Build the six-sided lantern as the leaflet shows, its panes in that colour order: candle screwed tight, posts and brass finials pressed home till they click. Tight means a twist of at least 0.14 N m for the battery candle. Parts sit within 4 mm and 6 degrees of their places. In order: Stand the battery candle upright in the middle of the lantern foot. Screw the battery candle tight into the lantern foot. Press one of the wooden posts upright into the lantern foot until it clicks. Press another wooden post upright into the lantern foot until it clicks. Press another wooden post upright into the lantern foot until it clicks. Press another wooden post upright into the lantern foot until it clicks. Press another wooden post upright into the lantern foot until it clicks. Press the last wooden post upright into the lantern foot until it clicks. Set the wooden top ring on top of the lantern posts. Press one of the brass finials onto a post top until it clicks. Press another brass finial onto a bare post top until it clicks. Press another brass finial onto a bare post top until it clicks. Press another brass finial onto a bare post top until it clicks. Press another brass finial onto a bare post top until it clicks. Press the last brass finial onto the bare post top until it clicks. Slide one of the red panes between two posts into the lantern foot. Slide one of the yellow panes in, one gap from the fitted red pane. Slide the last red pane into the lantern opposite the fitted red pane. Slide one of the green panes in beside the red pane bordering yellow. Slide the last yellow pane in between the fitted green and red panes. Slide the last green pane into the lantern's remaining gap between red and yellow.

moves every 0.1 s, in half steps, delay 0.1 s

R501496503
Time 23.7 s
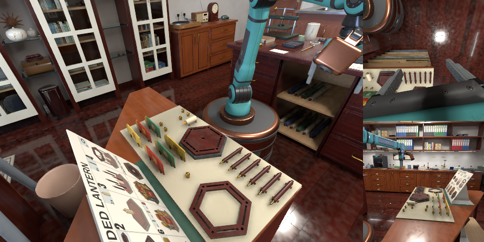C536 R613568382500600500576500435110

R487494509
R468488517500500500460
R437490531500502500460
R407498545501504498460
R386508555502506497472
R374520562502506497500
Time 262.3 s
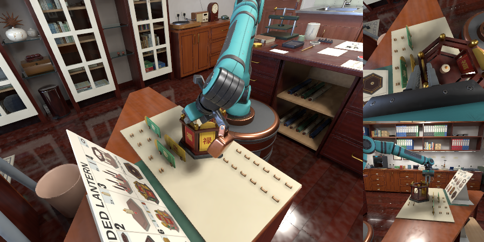C536 R503597388462577552580499559018

R523444520487500491500
R526458541476500482500
R527474558466500476500
R526486567462500471500
R524494570458500468500
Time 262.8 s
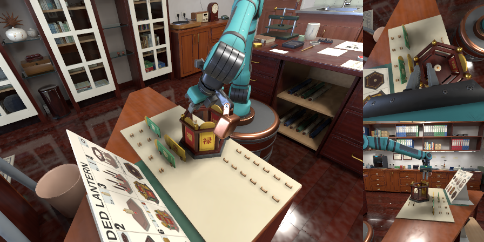C536 R507589392468584544580500560018

R522498569457500467500
R522502569457500467500
R519502570456500469500
R518506569456500469500
R515508569457500467500
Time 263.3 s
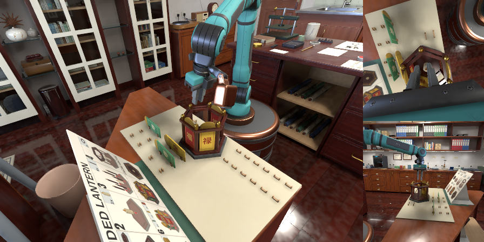C536 R512589406489598515580500560018

R510510569458500468500
R509512568458500468500
R504516567458500468500
R501520565458500468500
R494524561457500467500
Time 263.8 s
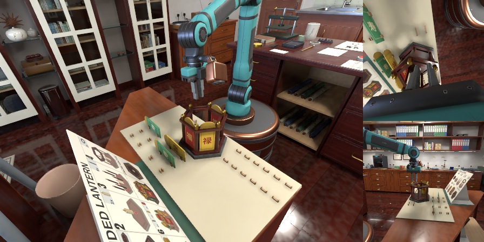C536 R514592419511598486580500560018

R487528556458500468500
R481532552458500468500
R475536546458500468500
R470538540458500468500
R465540532458500468500
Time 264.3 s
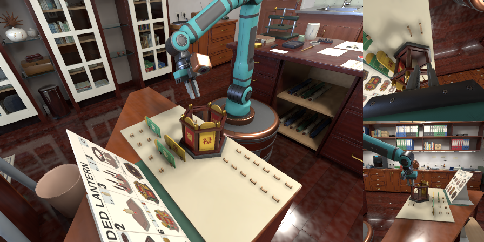C536 R511598430531586460579500561018

R461542523461500472500
R460542514464500474500
R461538508473500480500
R466530504483500486500
R476520501
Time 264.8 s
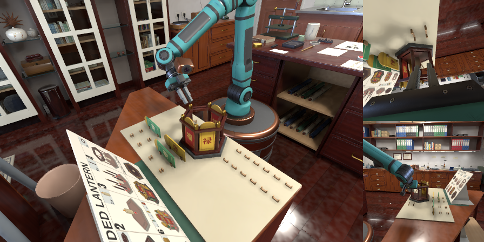C536 R503606433545567441579500561018

R487510501
hold
R499500502500500500500
hold
hold
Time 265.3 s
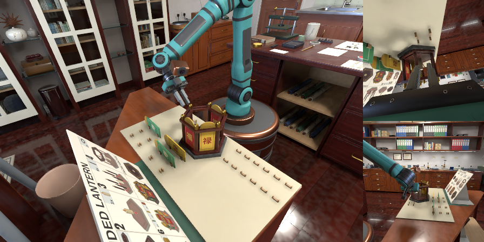C536 R500608434547564439579500561018

R503498499
hold
R507498497
hold
hold
hold
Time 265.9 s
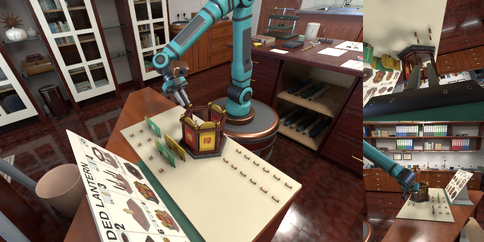C536 R501609433547564439579500561018

hold
B501499500
B506493500
B515482500
B525470500
B534461500
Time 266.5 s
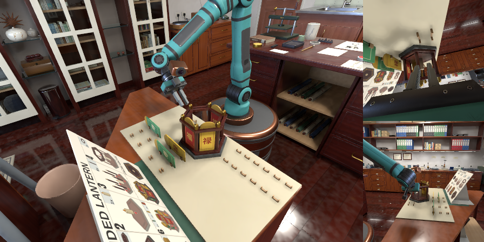C536 R498608433546564439579500561018

B539455500
B541452499
B541452499
B538455500
B533462500
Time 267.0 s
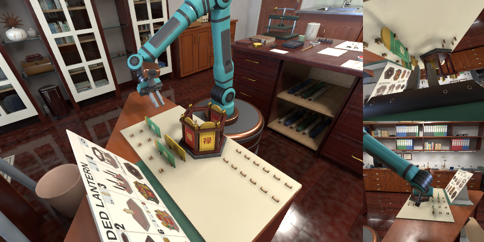C536 R468609433547564439579500561018

B525471500
B515482500
hold
hold
hold
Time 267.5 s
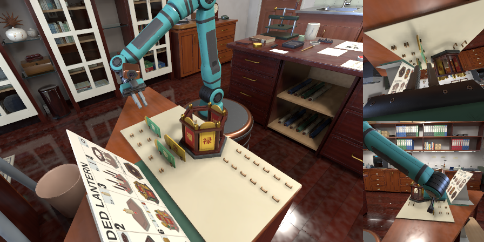C536 R451609433547564439579500561018

hold
hold
hold
R500516500
R498534499
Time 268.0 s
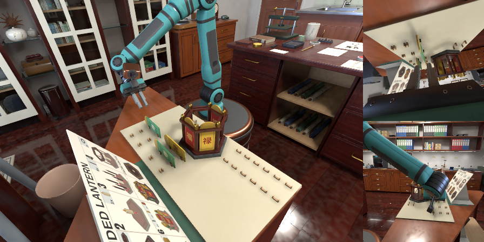C536 R451609433547564439579500561018

R498542499
R498538499
R500524500
hold
R502504501
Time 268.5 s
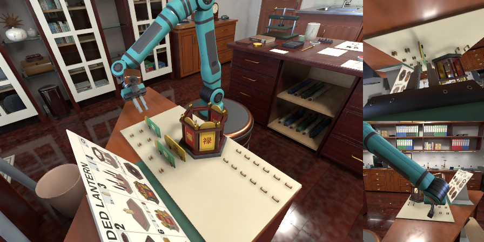C536 R451615433547564439579500561018

hold
hold
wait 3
R501498503
hold
hold
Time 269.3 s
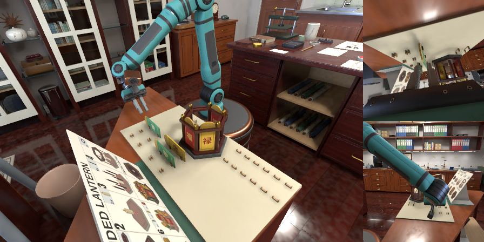C536 R451616433547564439579500561018

hold
hold
R502518501
R502538501
R502554501
R502556501
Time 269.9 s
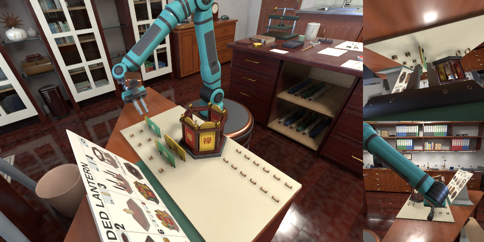C536 R450618433547564439579500561018

R502546501
R502534501
R502524501
R502518501
R502512501
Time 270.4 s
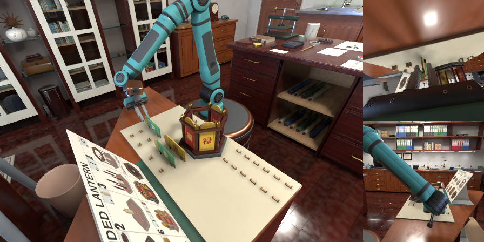C536 R450628433547564439579500561018

hold
hold
R502498501500500500482
hold
hold
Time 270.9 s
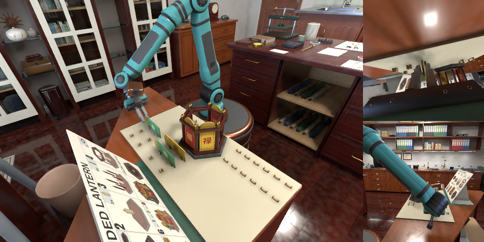C536 R450629433547564439579500561003

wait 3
R503476499
R503454499502498501500
R504432500506492506500
R508422503511482509500
R512424503515472514500
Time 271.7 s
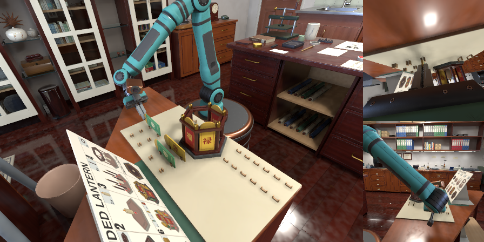C536 R451624433547565440579500562003

R515430503519464519500
R516438501519460522500
R519442500521458523500
R520442499520458525500
R521444497517458525500
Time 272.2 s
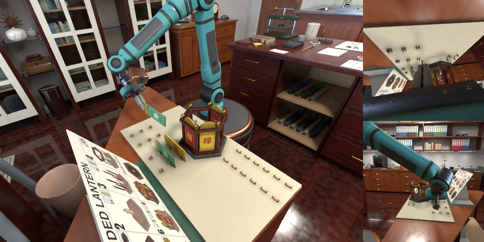C536 R453611434549577460563501578003

R524444496516458527500
R525446495514458526500
R526446493513458528500
R527448491512458529500
R527448491509458530500
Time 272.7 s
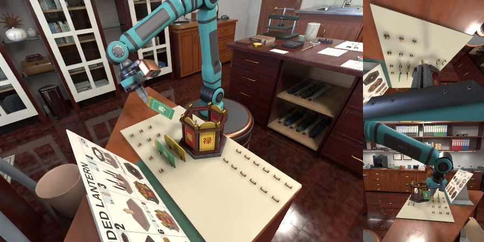C536 R457601433542589482538500592003

R528448490508458532500
R529450488507458530500
R529452485504460531500
R530452483502460530500
R530452483499460531500
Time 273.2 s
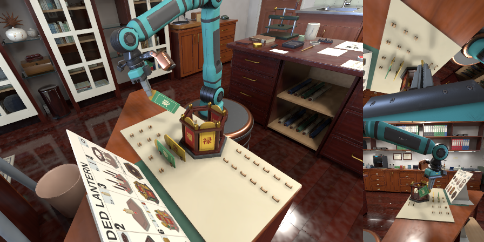C536 R462591430525597497510500599003

R532454483499458531500
R532454480497458531500
R535454480494458532500
R533454478492458531500
R534456477490458530500
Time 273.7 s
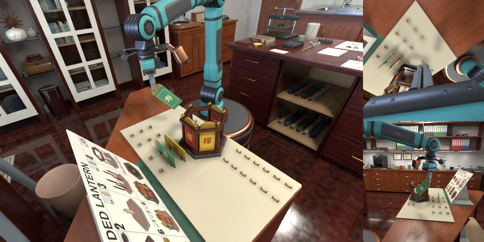C536 R468583426505600501482500598003

R537456476490458530500
R538458474488458530500
R539456473486460529500
R539456473484460528500
R540458471483458527500
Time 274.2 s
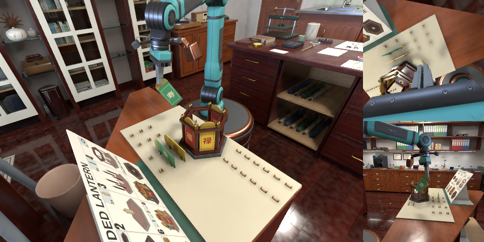C536 R475575421485599492455500589003

R543460471481458526500
R543460471479458525500
R546460470479458522500
R546462470477458521500
R548462469475458520500
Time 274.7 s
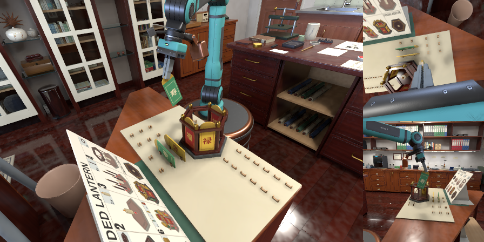C536 R483567415472593475432500573003

R549462468474458519500
R552462467474458519500
R553468465473460516500
R558476466477466514500
R557488468480472509500
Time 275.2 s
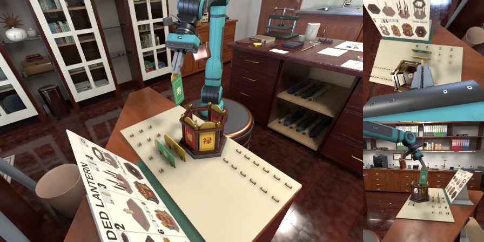C536 R493561408471583452414500551003

R544504476487482506500
R528516487
R511516498
hold
hold
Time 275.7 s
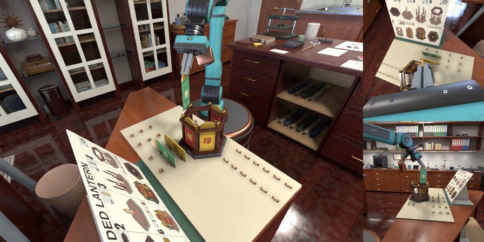C536 R500561404474577441408500540003

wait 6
R501498503
R501502503
R502512501499500502500
R502524501
R502528501
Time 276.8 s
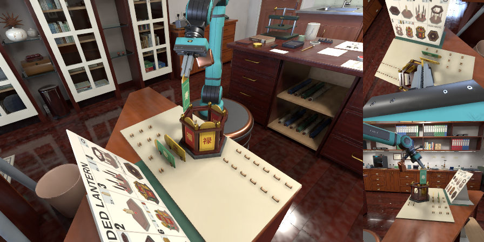C536 R500563404474576441408500540003

R501528503
R501522503
R501518503
R501514503
R501512503
